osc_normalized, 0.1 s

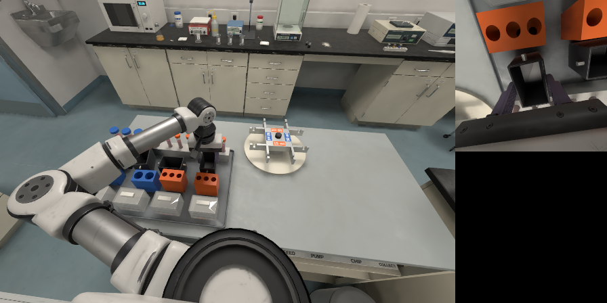R 639 124 83, 0 0 -100, -8 100 0, 56. Base. Head 6 50. Camera 247 8 613, 64 7 -77, 11 -99 0

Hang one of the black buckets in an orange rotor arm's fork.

[0.000, 0.001, 0.101, 0.000, 0.000, 0.000, 0.17, 0.000, 0.000, 0.000, 0.000, 0.000]
